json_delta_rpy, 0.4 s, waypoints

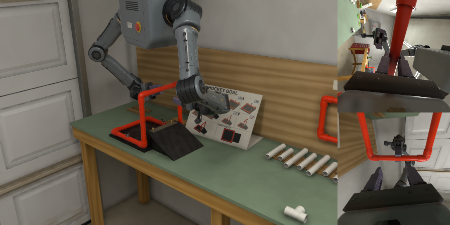R 118 -56 300, -11 99 -1, -98 -11 -15, 64. L 78 98 313, 22 -92 32, -8 31 95, 26. Base. Camera -766 -1515 873, 45 82 -36, 87 -50 -4

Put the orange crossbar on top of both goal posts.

{"right": {"position": {"x": 0.3, "y": -0.3, "z": 0.3}}, "left": {"position": {"x": 0.6, "y": 0.0, "z": -4.7}, "rotation": {"roll": 1.1, "pitch": 0.4, "yaw": 0.6}, "grip": 0.54}, "base": {"forward": -0.1, "left": -0.1, "turn_left": 0.0}}
